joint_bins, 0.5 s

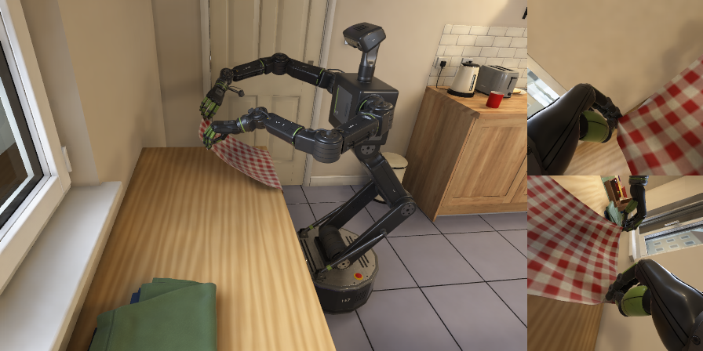R joints 103 36 -116 62 -21 41 76, 676 -164 1012, 54 16 -82, 1 98 20, 0, tips 14 56 118, 22 46 122, 3 59 127, -13 50 122, -28 52 109. L joints 83 38 -84 94 25 -56 70, 671 135 1011, 49 -5 -87, -87 7 -49, 0, tips 12 -52 119, 21 -54 125, 4 -58 126, -12 -50 122, -28 -52 109. Torso joints 394. Base. Camera 690 1320 1574, -17 -85 -51, -99 16 5

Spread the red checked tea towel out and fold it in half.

102 107 147 82 133 123 99 0 128 128 128 128 128 128 128 128 128 128 128 128 128 128 128 120 109 126 82 108 161 133 0 128 128 128 128 128 128 128 128 128 128 128 128 128 128 128 130 128 128 128
